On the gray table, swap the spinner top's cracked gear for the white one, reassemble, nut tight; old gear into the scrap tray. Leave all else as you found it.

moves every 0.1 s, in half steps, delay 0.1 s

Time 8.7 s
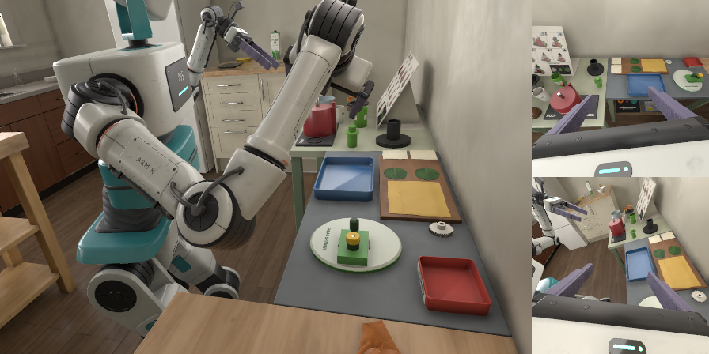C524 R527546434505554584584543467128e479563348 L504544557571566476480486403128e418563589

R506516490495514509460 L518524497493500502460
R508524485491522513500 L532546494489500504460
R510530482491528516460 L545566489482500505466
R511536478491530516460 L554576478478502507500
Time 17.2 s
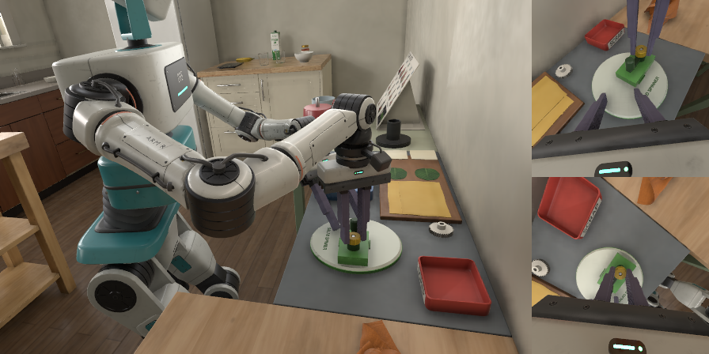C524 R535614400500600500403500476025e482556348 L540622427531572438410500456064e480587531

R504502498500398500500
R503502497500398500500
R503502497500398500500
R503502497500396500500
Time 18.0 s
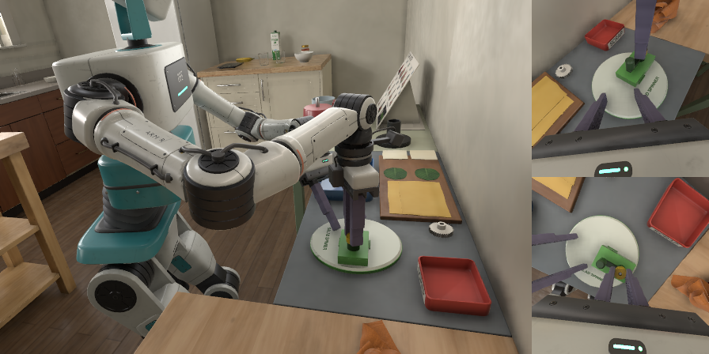C524 R535613400500600500521500402025e482552347 L540622427531572438410500456064e480587531

R503502497500396500500
R503502497500398500500
R503502497500398500500
R503502497500396500500
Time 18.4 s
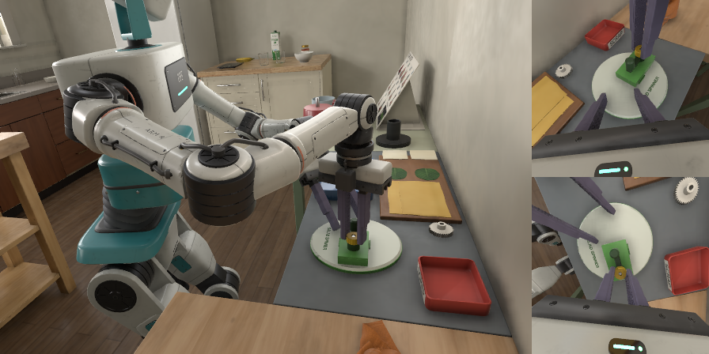C524 R535613400500600500584500446025e482551347 L540622427531572438410500456064e480587531

R503502497500396500500
R503502497500398500500e501488498
R503502497500398500500
R503502497500396500500
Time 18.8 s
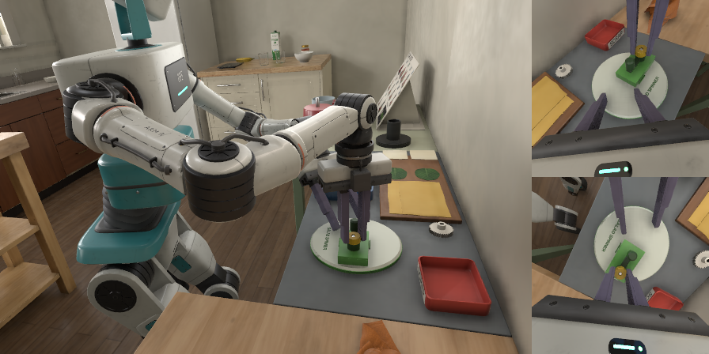C524 R535613400500600500598500522025e483549347 L540622427531572438410500456064e480587531

R503502497500396500500
R504502498500398500500
R504502498500398500500
R504502498500396500500
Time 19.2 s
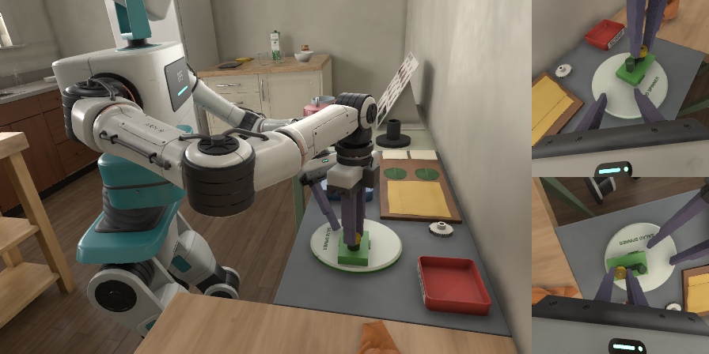C524 R535613400500600500553500585025e483547347 L540622427531572438410500456064e480587531

R504502498500396500500
R504502498500400500500
R504502498500420500500
R504502498500442500511
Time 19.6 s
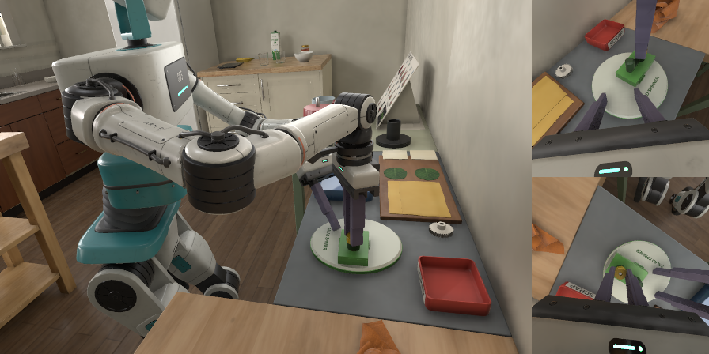C524 R535613400500600500478500598025e483546347 L540622427531572438410500456064e480587531

R504502498500468500500
hold
hold
hold
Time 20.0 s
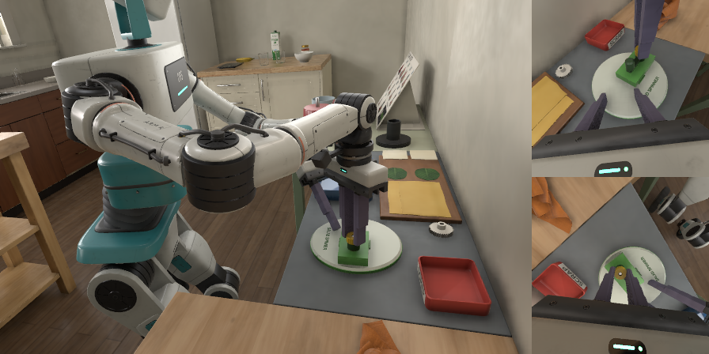C524 R535613400500600500452500588025e483546347 L540622427531572438410500456064e480587531

hold
R500502500500506500500
R500502500500534500500
R503504500502566501500
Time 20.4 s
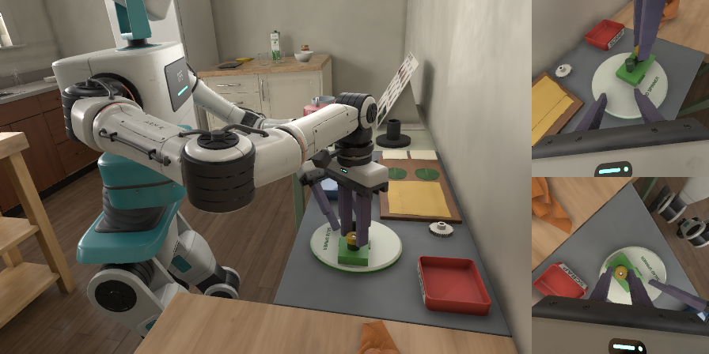C524 R536613400500600500453500588036e483546346 L540622427531572438410500456064e480587531

R503504500502590501500
R500502500500602500500
R500502500500608500500e500500500
R501502498500610500500
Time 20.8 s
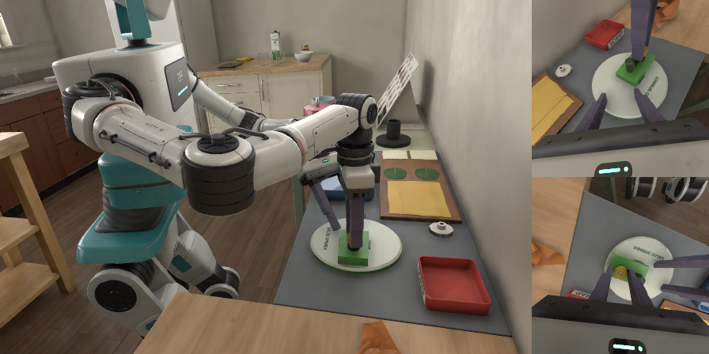C524 R536613400500600500515500599036e483547347 L540622427531572438410500456064e480587531

R503502500500608500500
R503502500502608501500
R501502498500610500500
R501502498500610500500
